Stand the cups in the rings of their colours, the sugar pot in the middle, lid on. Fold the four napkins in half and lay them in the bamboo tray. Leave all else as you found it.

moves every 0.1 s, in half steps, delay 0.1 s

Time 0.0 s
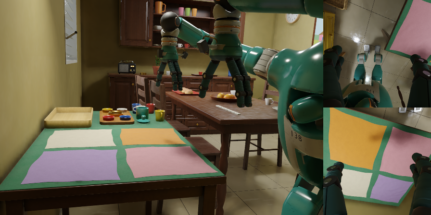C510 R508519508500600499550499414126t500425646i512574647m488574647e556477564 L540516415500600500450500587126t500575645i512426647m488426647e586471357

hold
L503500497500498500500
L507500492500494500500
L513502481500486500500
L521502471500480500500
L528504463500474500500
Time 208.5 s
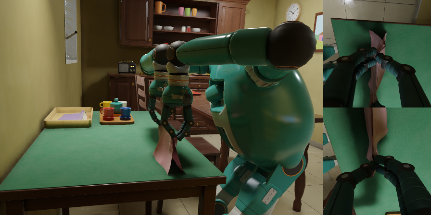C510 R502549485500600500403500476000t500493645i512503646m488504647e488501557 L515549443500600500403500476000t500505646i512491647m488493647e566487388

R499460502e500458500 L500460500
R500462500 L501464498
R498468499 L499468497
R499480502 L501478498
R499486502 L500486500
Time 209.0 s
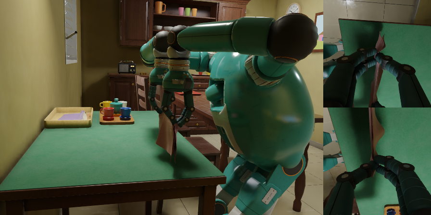C510 R502539485500600500403500476000t500493645i512503646m488504647e488492557 L515539443501600500403501476000t500505646i512491647m488493647e566483389

L501494498
hold
hold
hold
hold
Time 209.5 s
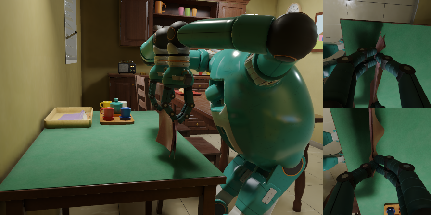C510 R502537485500600500403500476000t500493645i512503646m488504647e488491557 L514537443500600500403500476000t500505646i512491647m488493647e566483389

hold
hold
B501499500
B502496500
L500500500 B504491500
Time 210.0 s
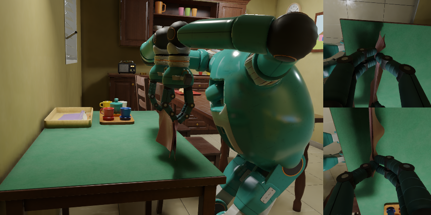C510 R502537485500600500403500476000t500493645i512503646m488504647e488491557 L514537443500600500403500476000t500505646i512491647m488493647e566483389

B506487500
B508483500
B509479500
B511475500
B513472500
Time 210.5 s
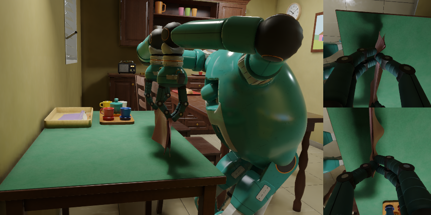C510 R498537492500600500403500476000t500493645i512503646m488504647e484491564 L510537450500600500403500476000t500505646i512491647m488493647e561483396

B514469500
B515467500
R499500502 B515465501
B516464501
B517463500
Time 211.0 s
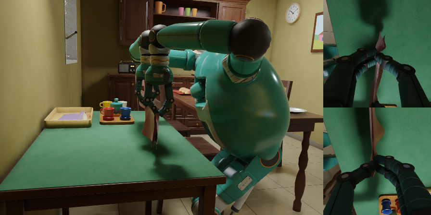C510 R487537508500600500403500476000t500493645i512503646m488504647e473491580 L500537466500600500403501476000t500505646i512491647m488493647e551483412

B517463500
B517462500
B517463500
B516465500
B515467500
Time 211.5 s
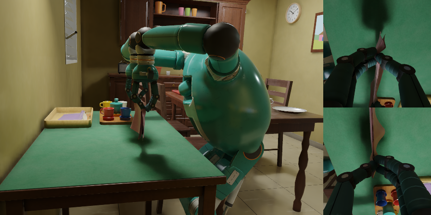C510 R475537527500600500403500476000t500493645i512503646m488504647e461491599 L487537484500600500403500476000t500505646i512491647m488493647e539483430

B514469500
B513472501
B511475501
B509479500
B508482500
